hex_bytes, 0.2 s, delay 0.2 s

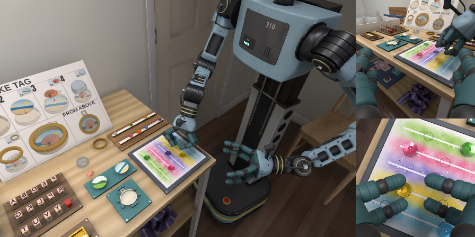R 22 638 544, -25 81 -53, -91 0 42, 20, tips 19 -18 109, 19 18 109, -19 18 109, -19 -18 109. L 189 576 444, -99 7 10, 11 2 99, 112, tips 19 66 131, 19 -66 131, -19 -66 131, -19 66 131. Base. Camera 1500, 3 66 75, 100 -4 0

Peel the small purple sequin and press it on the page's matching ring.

7209EA75C7678178CFD29800800800800800800800800800800800800800800800800800800000800800800800800800800800800800800800800800800
